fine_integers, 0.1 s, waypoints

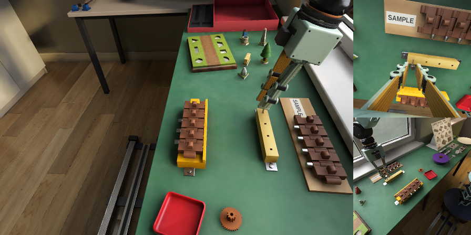R 931 154 87, -22 17 -96, -62 -78 0, 24. Base. Camera 467 -161 527, 32 64 -70, 85 -52 -8
93065,15434,8685,-28581,9946,4001,2395,0,0,0

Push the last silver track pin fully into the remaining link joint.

93017,15454,8760,-28598,9953,3992,1,-4,4,-1
